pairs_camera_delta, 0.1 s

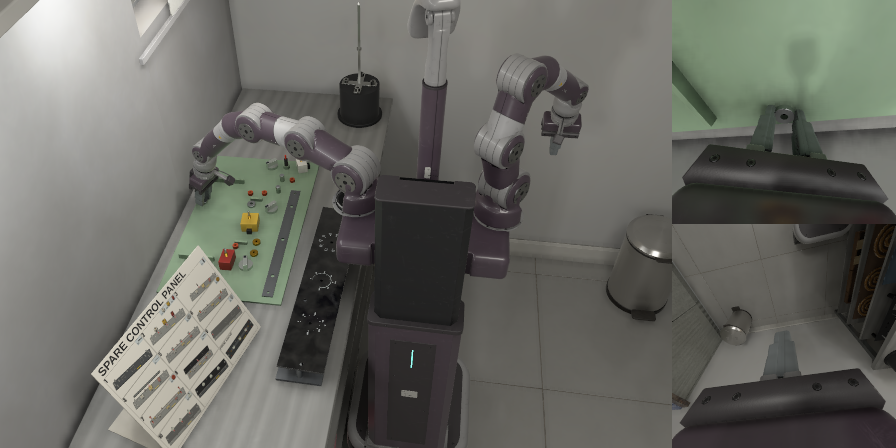R 604 -209 1879, 7 57 82, -99 -9 14, 0. L -436 -85 2224, -18 62 76, -48 62 -62, 26. Base. Camera 2309, -3 -72 -69

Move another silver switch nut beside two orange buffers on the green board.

R: position x=+0 y=+0 z=+0 | L: position x=+5 y=-15 z=-11 rotation rx=+0.0 ry=+0.7 rz=+0.7 grip=-8 | base forward=+0 left=+0 turn_left=+0.0
